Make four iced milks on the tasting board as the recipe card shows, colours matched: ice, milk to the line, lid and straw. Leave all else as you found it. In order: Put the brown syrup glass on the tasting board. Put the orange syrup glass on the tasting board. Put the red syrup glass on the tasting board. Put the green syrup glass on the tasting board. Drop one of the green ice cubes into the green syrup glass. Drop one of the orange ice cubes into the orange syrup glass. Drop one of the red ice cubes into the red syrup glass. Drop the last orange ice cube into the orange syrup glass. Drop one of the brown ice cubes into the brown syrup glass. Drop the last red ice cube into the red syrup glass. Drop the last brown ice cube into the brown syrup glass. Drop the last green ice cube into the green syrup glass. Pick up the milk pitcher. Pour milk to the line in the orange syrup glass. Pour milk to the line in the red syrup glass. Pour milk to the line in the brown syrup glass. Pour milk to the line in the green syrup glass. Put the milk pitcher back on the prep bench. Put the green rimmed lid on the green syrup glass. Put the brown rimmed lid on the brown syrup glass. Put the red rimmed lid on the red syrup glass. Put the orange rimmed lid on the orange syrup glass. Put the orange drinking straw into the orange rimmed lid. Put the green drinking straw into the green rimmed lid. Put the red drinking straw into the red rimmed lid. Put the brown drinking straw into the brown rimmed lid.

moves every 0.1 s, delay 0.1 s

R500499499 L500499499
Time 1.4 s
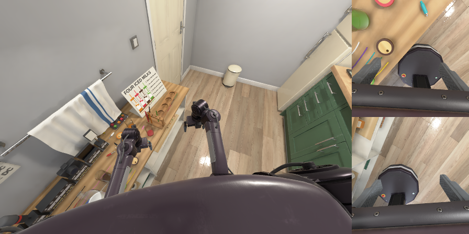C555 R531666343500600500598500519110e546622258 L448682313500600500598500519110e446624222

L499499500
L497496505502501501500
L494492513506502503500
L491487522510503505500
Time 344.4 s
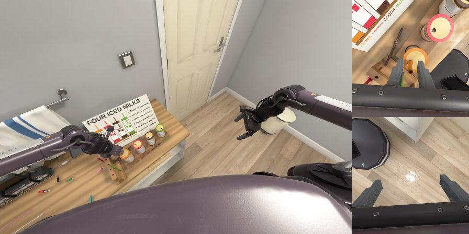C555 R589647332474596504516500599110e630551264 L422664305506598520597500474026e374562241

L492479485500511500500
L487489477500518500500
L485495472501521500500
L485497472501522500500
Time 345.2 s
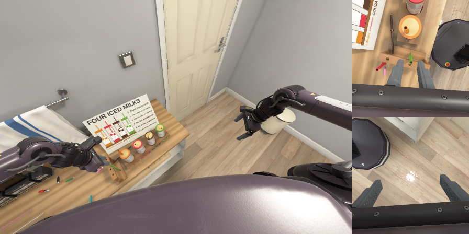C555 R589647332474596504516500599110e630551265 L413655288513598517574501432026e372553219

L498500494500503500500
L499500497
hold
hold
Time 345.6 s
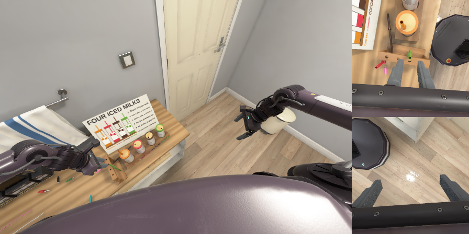C555 R589647332474596504516500599110e630551265 L412655286514598516570501429026e372552216

L501511501
L503522503499500500500
L504527504
L503528503499500499500
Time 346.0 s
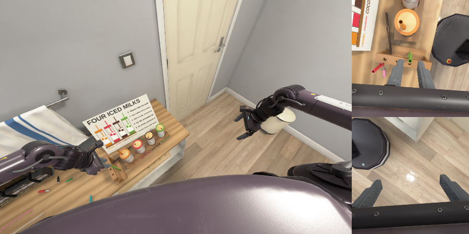C555 R589647332474596504516500599110e630551265 L413661288514598515570501429026e372554220

L502526501
L500523499
L500520498e501505513
L500517498
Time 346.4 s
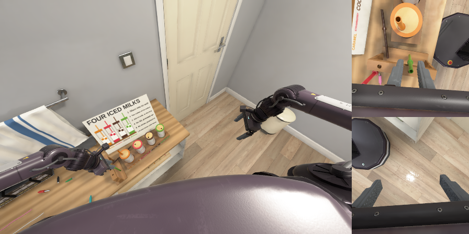C555 R589647332474596504516500599110e630551264 L413673288515598514570499429026e372558226

L499509500
L500503499
hold
L500499499500500500480
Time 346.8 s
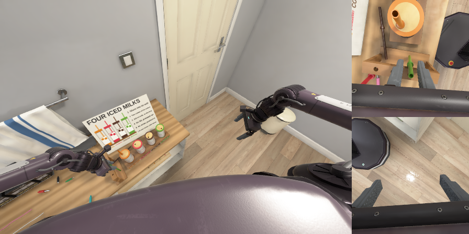C555 R589647332474596504516500599110e630551264 L413676288515598514570499429026e372559229

hold
hold
hold
hold
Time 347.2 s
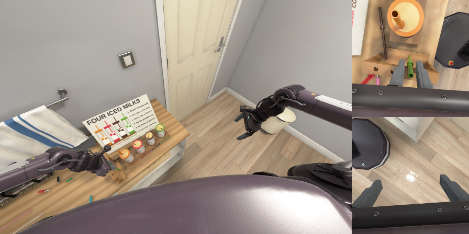C555 R589647332474596504516500599110e630551264 L413676288515598514570499429013e372559230

hold
L500500499
L500500499500500500497
hold
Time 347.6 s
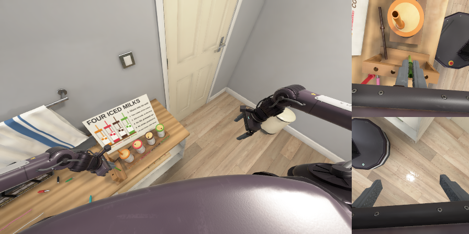C555 R589647332474596504516500599110e630551264 L413676288515598514570499429007e372559230

hold
hold
hold
hold
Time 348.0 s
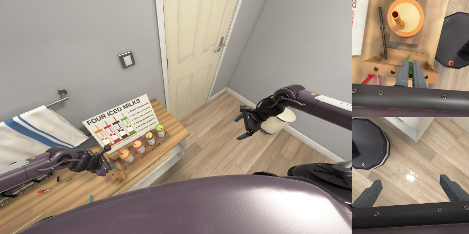C555 R589647332474596504516500599110e630551264 L413676288515598514570499429007e372559230

hold
L501488499
L501475499
L501467500
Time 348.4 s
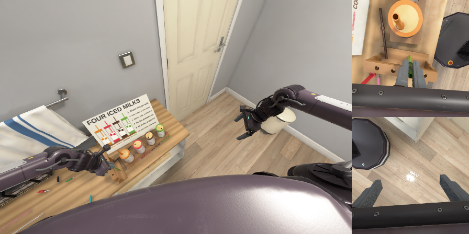C555 R589647332474596504516500599110e630551264 L414673288515598514570499429007e372559229

L502464500
L502462500
L502462501
L506464503
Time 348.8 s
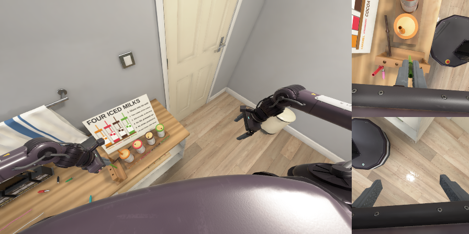C555 R589647332474596504516500599110e630551264 L414657289515598514570500429007e371554222

L513467506500499500500
L527475511500497500500
L540485517500496500500
L547492520500496500500e505506553
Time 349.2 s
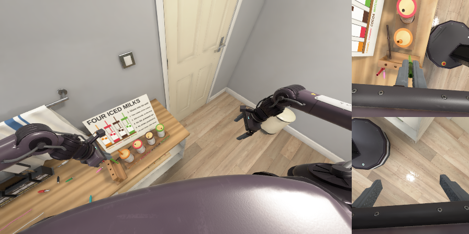C554 R589647332474596504516500599110e630551265 L423644293514598515573500431007e371553224

L549496521500496500500
L549497522500496500500
L547497523500496500500
L543497528500495500500
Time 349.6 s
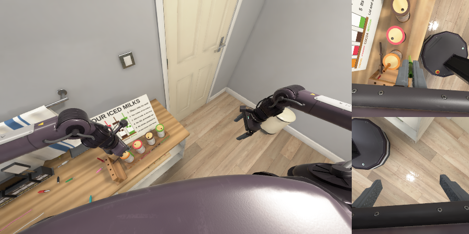C555 R589647332474596504516500599110e629551264 L444643303513598515577500436007e375556247

L539497534500495499500e530503552
L532497540501495499500
L525496545501496500500
L521496548500496500500
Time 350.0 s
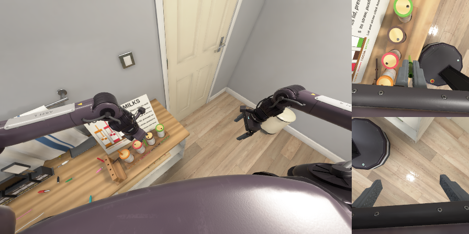C555 R589647332474596504516500599110e629551264 L460642319512598516581500442007e387558270

L519497548500495500500
L518497547501495500500
L516496544501496499500e532496524
L512497534501497499500
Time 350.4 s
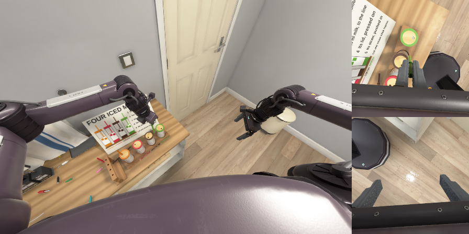C555 R589647332474596504516500599110e629551264 L469640341511598517585499448007e402559284

L508497522501498500500
L503498510
hold
hold
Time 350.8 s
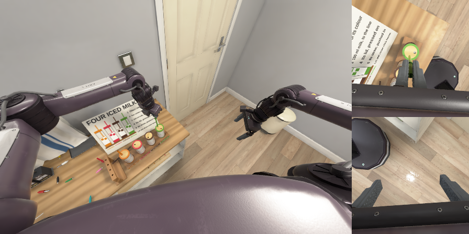C555 R589647332474596504516500599110e629551263 L472640350511598517586499450007e410557289

hold
hold
hold
L506505499
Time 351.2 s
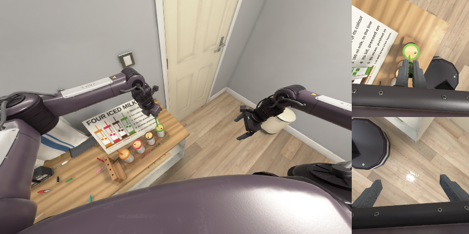C555 R589647332474596504516500599110e629551264 L472640350511598518586500450007e410557289

L512510499
L513512498
L510511498
L504511499
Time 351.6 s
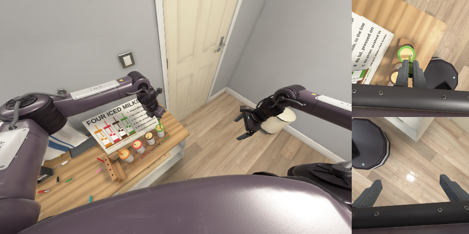C555 R589647332474596504516500599110e629551264 L477644350511598518586499450007e413559291

L500510499
L499506498
hold
hold
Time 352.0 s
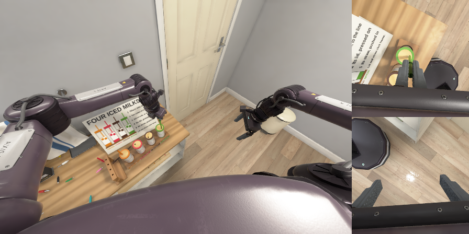C555 R589647332474596504516500599110e629551264 L477646351511598518586500450007e414561292

hold
L499501499
L499498499
L499501499
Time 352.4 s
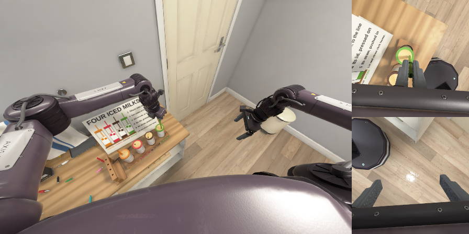C555 R589647332474596504516500599110e629551264 L477646350511598518586500450007e414561291

L499504498
L499505497
L499505498
hold
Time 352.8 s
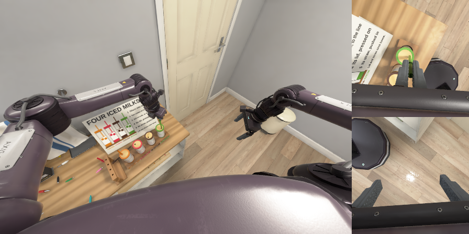C555 R589647332474596504516500599110e629551264 L477646351511598518586500450007e415561292

hold
L499501498
L498497498
L498498497500500500500
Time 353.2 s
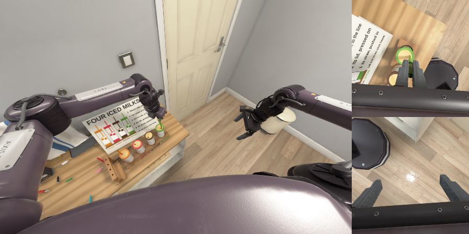C555 R589647332474596504516500599110e629551264 L477646350511598518586500450007e415561291

L498500496
L499503496
L499504498
hold
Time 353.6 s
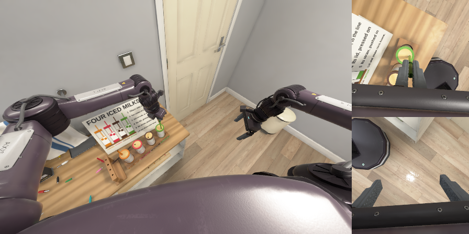C555 R589647332474596504516500599110e629551264 L477647349511598518586500450007e414561291

hold
hold
hold
hold
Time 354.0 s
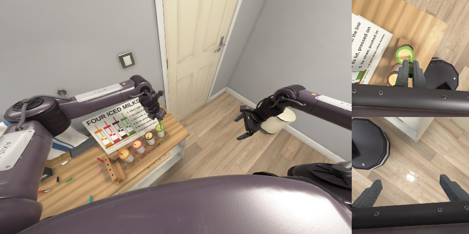C555 R589647332474596504516500599110e629551263 L477647349511598518586500450007e414562291

hold
hold
L499499498
hold
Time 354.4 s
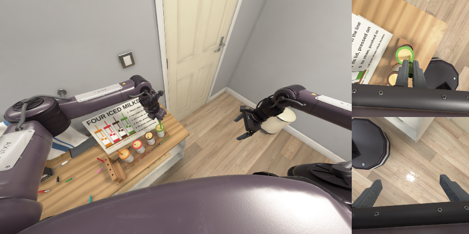C555 R589647332474596504516500599110e629551264 L477647349511598518586500450007e414562291

hold
L498509500499500499500
L497519501497500498500
L497526501496500497500
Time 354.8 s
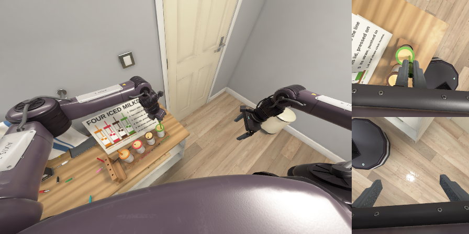C555 R589647332474596504516500599110e629551264 L477650350512598517586498450007e414562291

L497528501496500496500e510511502
L498528499496500497500
L499524498497500498500
L500519497
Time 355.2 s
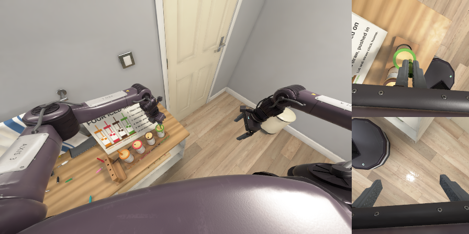C555 R589647332474596504516500599110e629551263 L476662350516598511586491450007e418568291

L499514497
L499508497
hold
hold
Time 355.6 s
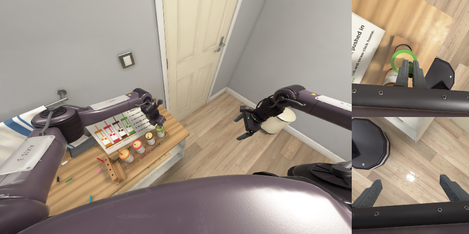C555 R589647332474596504516500599110e629551264 L476667350516598510586491450007e419571291

hold
L500500498502500501500
L500500497504500503500
L500501497505500504500
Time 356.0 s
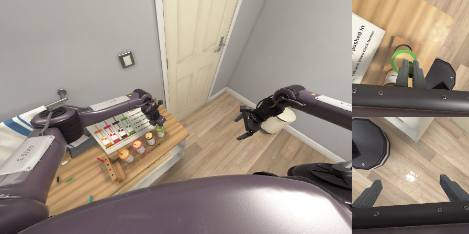C555 R589647332474596504516500599110e629551263 L476668350515598512586493450007e419571290

L501502498504500503500
L500504498503500502500
L499505498
L499504498501500501500
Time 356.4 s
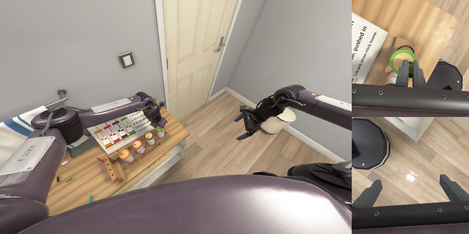C555 R589647332474596504516500599110e629551264 L477669349511598517586499450007e419572290

hold
hold
hold
L499500498
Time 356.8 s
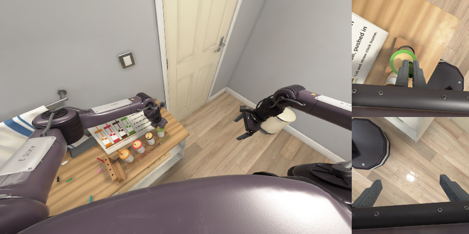C555 R589647332474596504516500599110e629551264 L477669350510598518586500450007e419572290

L499499498500500500519
hold
hold
hold
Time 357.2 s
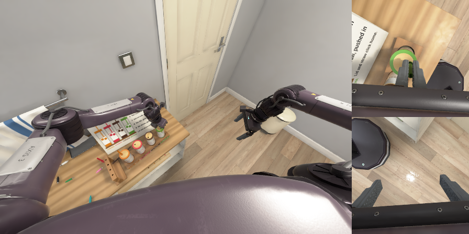C555 R589647332474596504516500599110e629551264 L477669349510598518586500450007e419572290

hold
hold
L499499499
hold
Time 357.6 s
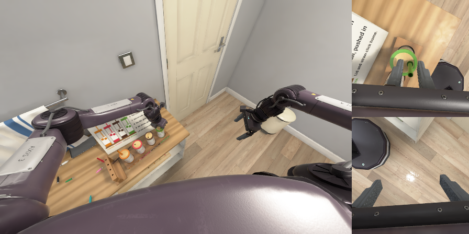C555 R589647332474596504516500599110e629551264 L477669349510598518586500450026e419572290

hold
L499487499
L498474498
L492468495500502500500
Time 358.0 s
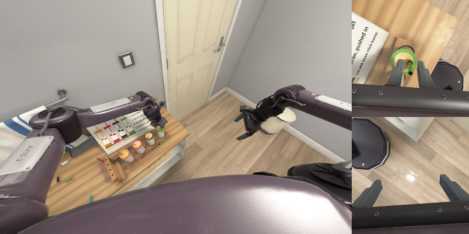C555 R589647332474596504516500599110e629551263 L477666349510598518586500450026e418571290

L483468489500506501500e481480497
L470474482501510503500
L460482476501513504500
L454488473500515504500
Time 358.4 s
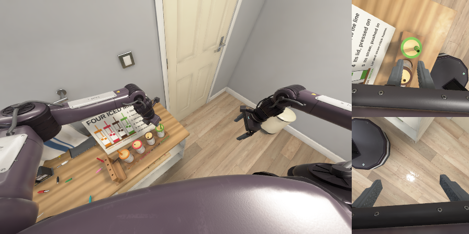C555 R589647332474596504516500599110e629551263 L467653344509598518580503440026e408563287

L453490472500516504500
L454491473500516504500e468487473
L454494473500516504500e469486470
L454497473501516504500e471489467
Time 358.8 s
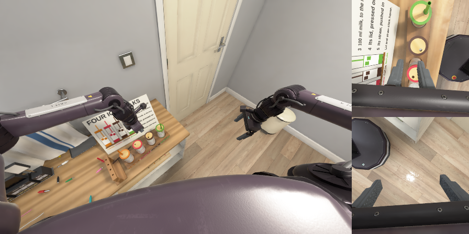C555 R589647332474596504516500599110e630551264 L448650332507598516563508423026e392558275

L453499472501516505500e474493465
L453499472501516505500e476492463
L453500472501516504500
L453502472500516504500
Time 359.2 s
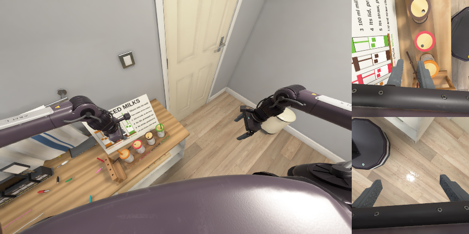C555 R589647332474596504516500599110e630551264 L427649320505598517542513410026e380553259

L453504472500516504500
L454508474501516504500
L455512474501515505500
L457515474501515505500
